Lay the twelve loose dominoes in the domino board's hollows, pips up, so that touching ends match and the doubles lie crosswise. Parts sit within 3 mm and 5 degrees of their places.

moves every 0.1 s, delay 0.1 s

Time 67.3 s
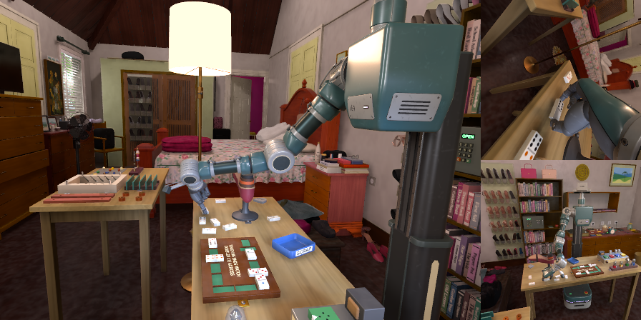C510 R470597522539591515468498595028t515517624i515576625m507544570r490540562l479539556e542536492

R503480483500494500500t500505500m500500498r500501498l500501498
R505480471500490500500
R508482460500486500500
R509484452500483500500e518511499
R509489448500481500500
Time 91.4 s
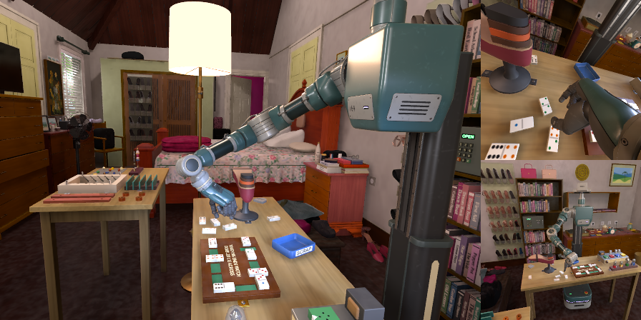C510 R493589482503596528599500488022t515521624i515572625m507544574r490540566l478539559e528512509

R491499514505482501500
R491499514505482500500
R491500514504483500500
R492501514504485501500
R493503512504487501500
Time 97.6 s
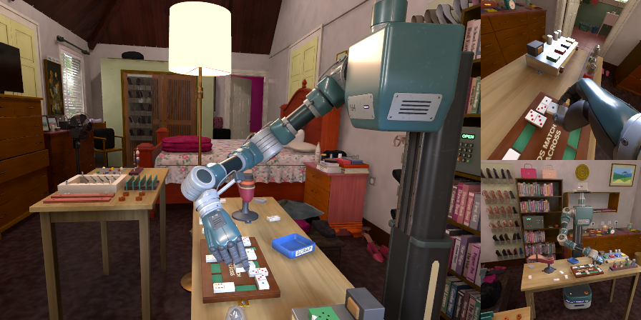C510 R511588401540591509526498403010t515529624i516564625m507545564r490542557l478541552e529527484

R503508490499505500500
R502505494499503500500
R502502497500502500500
hold
Rt502507498r499501500
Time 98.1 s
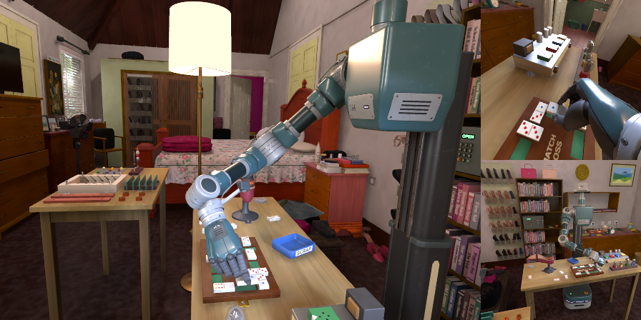C510 R512592396542591505516498401010t515529624i516564625m507545564r490542557l478541552e531530482

hold
hold
hold
hold
hold
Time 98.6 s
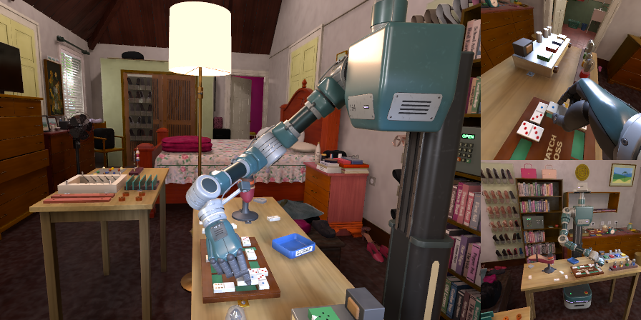C510 R512592396541591505516498401010t516529624i516564625m507545564r490542558l478541552e531530482

R501501500
hold
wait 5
R500502499500499502500
R499505500500498502500
R500507500501498501500
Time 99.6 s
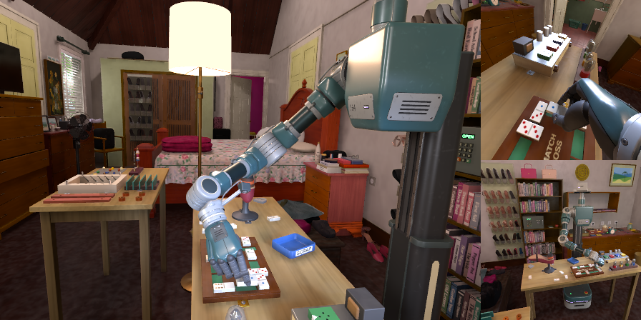C510 R511593396540592505517498401010t516529624i516564625m507545564r490542558l478541552e531530482

R501506499
R501505499
R501503499500500501500
R501502499
Rt500507499
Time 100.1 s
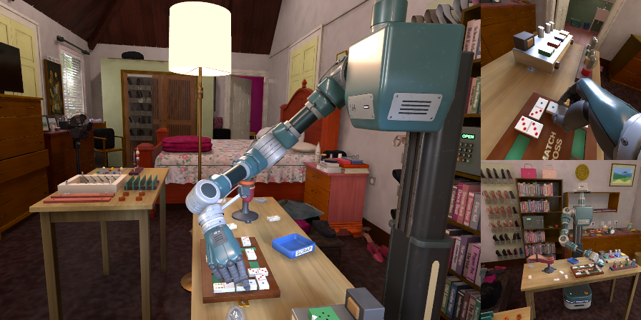C510 R511595396539592506518499402010t516529624i516564625m507545564r490542558l478541552e531531480

hold
hold
hold
Rt500505499i500495499
R501499499500500499500t500502500i500498500
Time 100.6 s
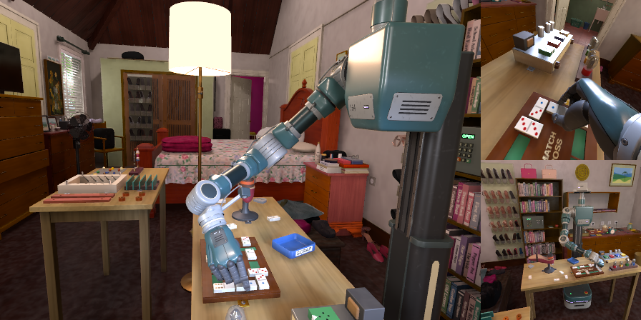C510 R511596396539592506518499402010t516529624i516563625m507545564r490542558l478541552e531531480

Rt500499500i500501500
Rt500499500i500501500
Rt500498500i500502500
Rt500498500i500502500
Rt500497500i500503500m500500502r500499501l500500501
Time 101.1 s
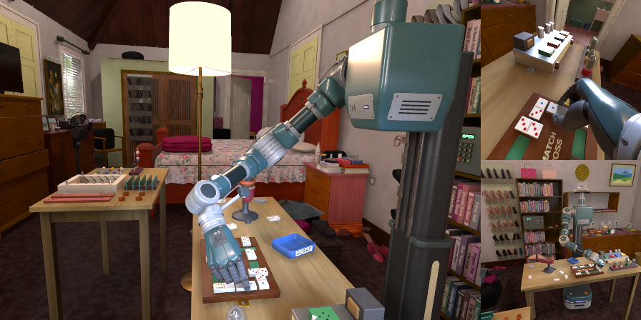C510 R511595396540591506518498402013t515527625i515566626m507545564r490542558l478541552e531531480

Ri500503500m500498504r500500503
Rm499500506r500500504l501497503
R501498500m499500506r500500504l501499505
R501495500m500500502r500500503
R500490500m500500502r500500502
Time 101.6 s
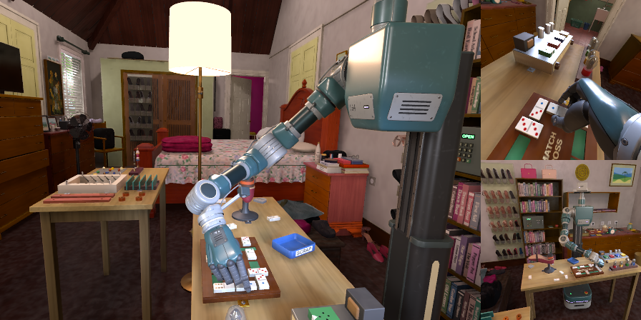C510 R511595397540591506518498402017t515525625i515569626m506544571r490542562l479539556e531531480

R500485500500501500500m500500502r500500502l500500502
R499483502500504500500t500497500i500503500
R498486507500509500500m500500502
R497488512500513500500m500500502r500499501
R496489516501516500500
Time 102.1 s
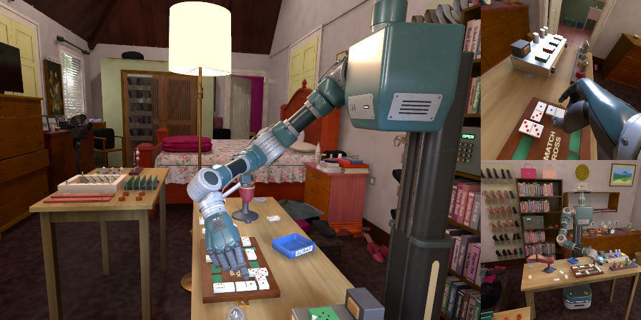C510 R510588399540592502509498400021t515522625i515572626m506544573r490542564l478539559e531529486

R495489517501518500500l501500501e509495532
R494490516500519500500r500499501
R495492517500519500500
R495493517500519500500
R496495517500519500500
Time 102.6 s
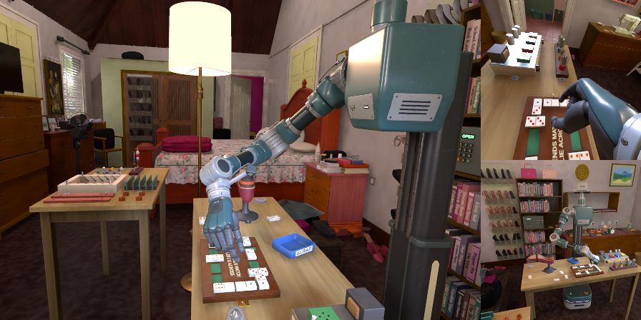C510 R507583408539591489476498403021t515522625i515572626m506543574r490540566l479539560e537528502

R495496517500519500500
R496497517501519500500
R495497517501519500500
R496497517500520500500
R496497517500520500500
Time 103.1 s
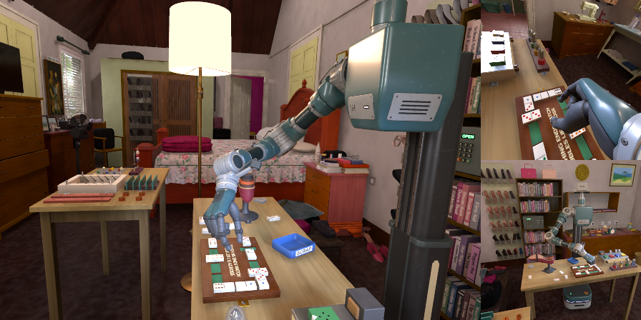C510 R504580417533591476443499418021t515522625i515572626m506543574r490540566l479539560e546526515

R496497516500519500500
R496498516501519500500
R496498516501519500500
R496498517500519500500
R496499517500519500500
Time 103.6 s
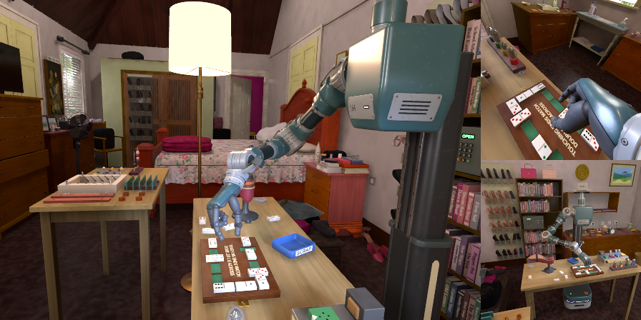C510 R501579425522591466418499443021t515522625i515572626m506543574r490540566l479539560e556526523

R497500516501519500500
R497500515501519500500
R497500516500519500500
R497501516500519500500
R497501516501519500500
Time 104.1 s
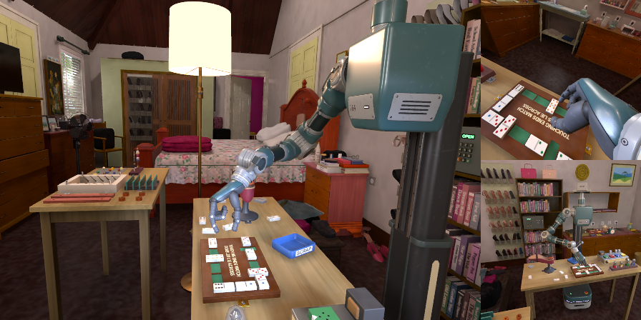C510 R498579435509591460403499475021t515522625i515572626m506543574r490540566l479539560e568529525

R496501515501520501500
R496501514500520501500
R497502515500519500500
R497502515501519500500
R496502515501519500500
